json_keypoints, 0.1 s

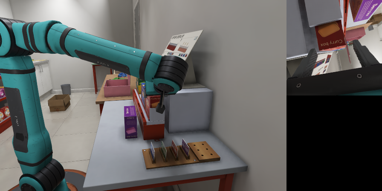R 565 94 207, -18 83 -52, -98 -21 0, 76. Camera 563 -544 399, -8 95 -29, 100 7 -2
{"arm": {"points": [586.9, -5.5, 269.7, 612.4, 104.6, 206.8, 518.3, 84.4, 207.0]}}

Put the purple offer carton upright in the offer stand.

{"arm": {"points": [562.3, -5.3, 302.7, 589.7, 94.9, 225.7, 495.5, 74.6, 226.1]}}
